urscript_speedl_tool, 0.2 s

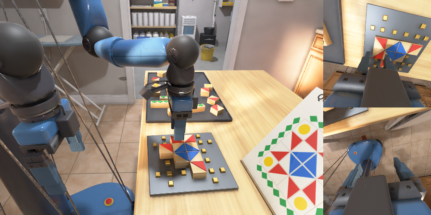R -181 298 270, 10 99 0, 2 0 -100, 94. L 49 346 444, 0 100 0, 9 0 -100, 42. Base. Camera 406, 1 52 85, 100 -1 0

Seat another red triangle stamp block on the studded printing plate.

speedl(in_tool([0.000, 0.000, 0.000, 0.00, 0.00, 0.00]), a=5) # right
rq_move(0) # right
speedl(in_tool([-0.011, -0.113, -0.075, -0.01, 0.01, 0.06]), a=5) # left
rq_move(133) # left
set_base([0.000, 0.000, 0.00])
